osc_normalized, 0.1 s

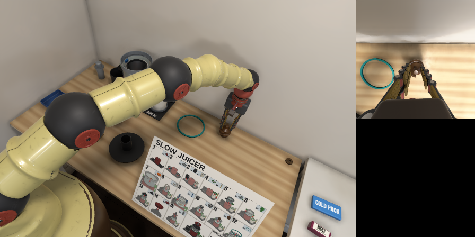R 720 -415 79, -1 1 -100, -10 -99 -1, 30. Base. Camera 8 -369 904, 61 17 -78, 37 -92 9

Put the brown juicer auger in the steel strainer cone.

[-0.002, -0.002, -0.001, 0.000, 0.000, 0.000, 1.00, 0.000, 0.000, 0.000]
